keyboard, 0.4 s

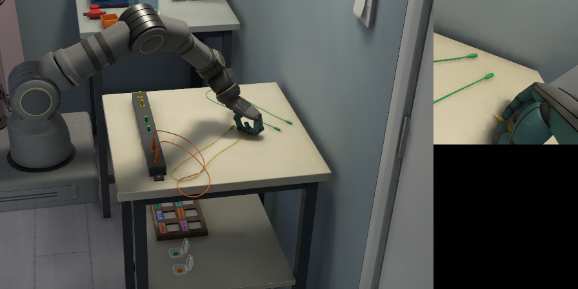R 110 968 1621, 6 99 8, 84 0 -54, 0, tips 14 30 91, 16 46 92, 6 36 62. Base. Camera 965, 1 52 85, 100 -3 0

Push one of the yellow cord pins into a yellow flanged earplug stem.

> thumb 2 15 -8 index 3 -13 -9 middle 0 -1 -3
